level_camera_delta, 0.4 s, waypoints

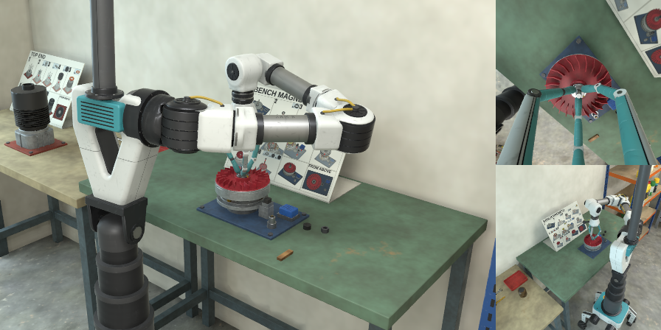R -10 665 1579, 0 100 0, 93 0 -36, 14, tips 0 -12 199, 12 6 199, -12 7 199. Base. Camera 791, 0 38 92, 100 -1 0

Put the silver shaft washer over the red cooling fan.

R501500500500500500513t500489501i508505501m492504501 B500500500
